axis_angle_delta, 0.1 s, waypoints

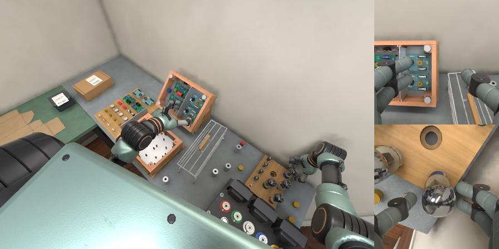R 567 -353 899, 0 0 -100, 97 23 0, 48, tips 0 -33 146, 12 32 147, -12 32 147. L 472 219 1192, 90 -20 -38, -25 -96 -10, 59, tips 0 39 146, 12 -37 147, -12 -37 147. Base. Camera 118 31 1681, 50 24 -83, 43 -90 0

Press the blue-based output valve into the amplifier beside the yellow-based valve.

right position: 0.0 0.0 -0.5; rotation: -0.36 -0.93 0.00 0.3; gripper: 3.4; thumb: 0.0 0.7 0.0; index: 0.0 -0.8 0.0; middle: 0.0 -0.7 0.0
left position: -0.1 0.0 0.0; gripper: 5.9; thumb: 0.0 0.0 0.1; index: 0.0 0.0 0.0; middle: 0.0 0.0 0.0
base: -0.1 0.0 0.0
